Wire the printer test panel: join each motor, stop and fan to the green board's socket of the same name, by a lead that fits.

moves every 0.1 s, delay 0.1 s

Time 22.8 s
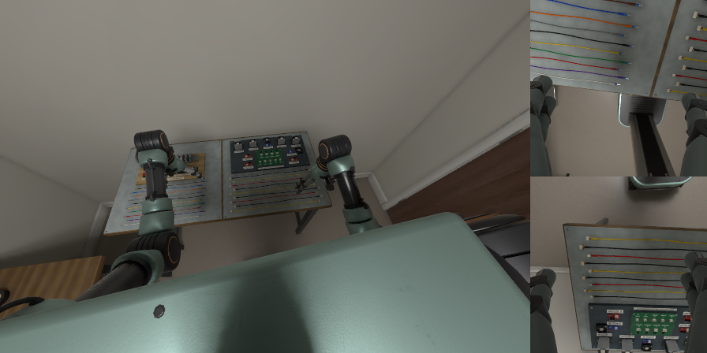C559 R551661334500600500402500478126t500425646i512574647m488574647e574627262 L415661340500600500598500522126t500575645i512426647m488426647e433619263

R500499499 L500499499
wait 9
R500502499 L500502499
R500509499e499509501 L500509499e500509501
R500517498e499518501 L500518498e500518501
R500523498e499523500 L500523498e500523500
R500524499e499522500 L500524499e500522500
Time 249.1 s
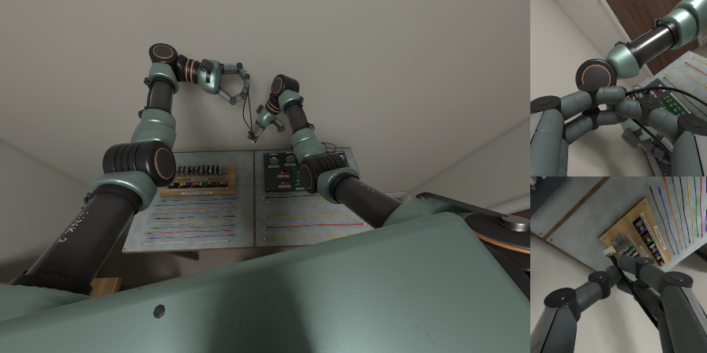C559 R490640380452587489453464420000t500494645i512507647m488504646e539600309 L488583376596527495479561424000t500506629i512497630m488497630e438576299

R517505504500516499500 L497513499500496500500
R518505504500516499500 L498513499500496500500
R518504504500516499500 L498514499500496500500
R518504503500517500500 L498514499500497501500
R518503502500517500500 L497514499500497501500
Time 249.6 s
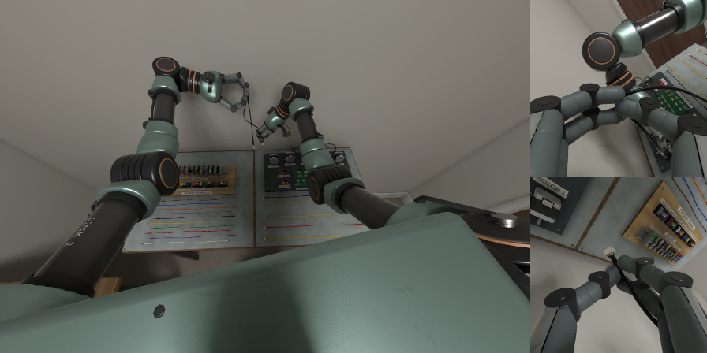C559 R499643383452588504431465437000t500494645i512507647m488504646e544607304 L487591377596528501483561422000t500506629i512497630m488497630e438582297

R518503502500517500500 L497515498500496501500
R517502501500516500500 L497516498501496500500
R517503501500517501500 L497517498500496500500
R516504501501517501500 L497518499500495500500
R516505501501518501500 L497521500500494500500
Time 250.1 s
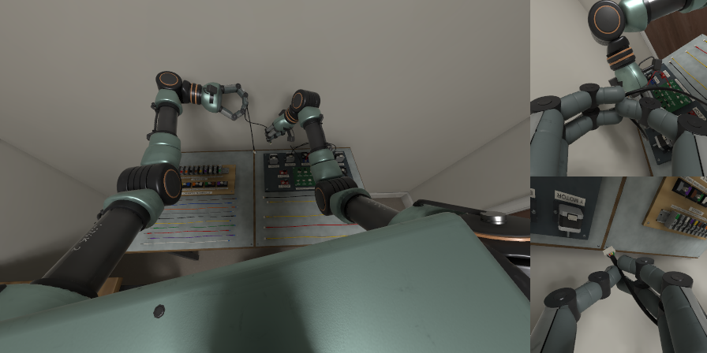C559 R508646385455587517415464461000t500494645i512507647m488504646e550613299 L486599378595529508488561422000t500506629i512497630m488497630e438588294

R515508501501519502500 L496526500500493501500
R513511502501519502500 L495529500500493501500
R510516503500519502500 L494536501500491501500
R505520504500519501500 L494540502500490500500
R500524504500516501500 L493543501500490501500
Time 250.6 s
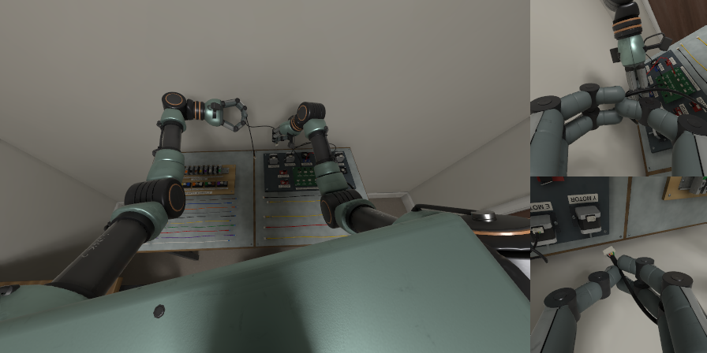C559 R515651387461586533408462490000t500494645i512507647m488504646e554618292 L483614379593530519497560420000t500506629i512497630m488497630e438597288

R497527503500514500500 L492543500500490501500
R496526503501511500500 L492540499500490502500
R495525501501510500500 L493539499500490502500
R496523500501508500500 L494535498500492502500
R497519499500505499500 L495529497500493502500
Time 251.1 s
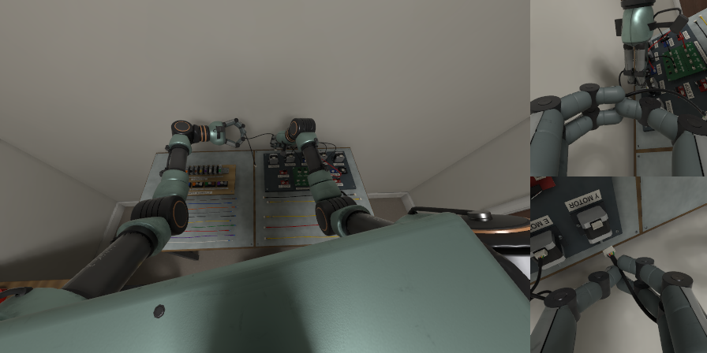C559 R514665390469585541409461512000t500494645i512507647m488504646e550620288 L480636380588532535510560421000t500506629i512497630m488497630e439605281

R498519499500503500500 L496526498500494502500
R499518499 L496523499500494501500
R501512499 L497514499
R501503499
L500498499500500501500
